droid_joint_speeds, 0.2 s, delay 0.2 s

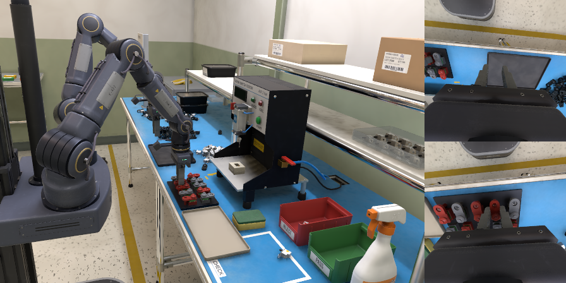R joints -52 60 -33 98 17 39 16, 432 15 43, 0 0 -100, -1 100 0, 21. L joints 15 16 12 115 -30 52 16, 388 271 154, 1 0 -100, -2 100 0, 30. Torso joints 500. Base. Camera 140 -1120 622, 32 88 -34, 94 -33 5

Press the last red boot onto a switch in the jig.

[0.00, 0.01, 0.00, -0.01, 0.00, 0.00, 0.00, 1.00, 0.00, 0.00, 0.00, 0.00, 0.00, 0.00, 0.00, 0.72, -0.001, 0.000, 0.000, 0.00]
